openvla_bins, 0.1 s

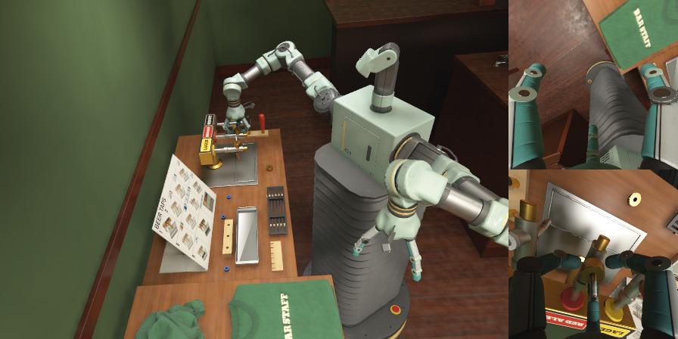R -79 -187 1774, 8 76 65, -8 65 -75, 39, tips 0 -28 133, 24 14 133, -24 14 132. L 334 199 889, 8 76 65, -100 4 8, 142, tips 0 82 147, 71 -41 147, -71 -41 147. Base. Camera 1204, -8 -76 -65

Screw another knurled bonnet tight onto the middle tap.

128 128 128 125 96 101 71 128 128 128 128 128 128 128 128 128 128 128 128 128 128 128 255 128 128 128 128 128 128 128 128 128 128 128 128
